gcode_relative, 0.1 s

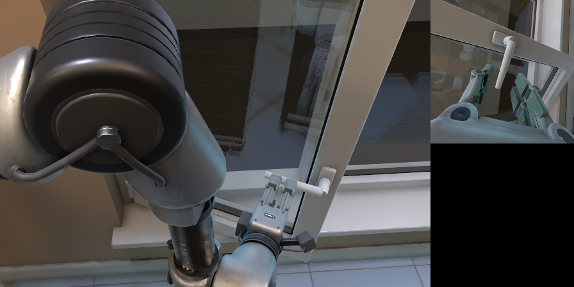R 791 -420 788, 92 21 -34, -33 -6 -94, 48. Camera 369 -556 1434, 54 37 -75, 56 -83 0

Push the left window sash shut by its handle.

G4 P0
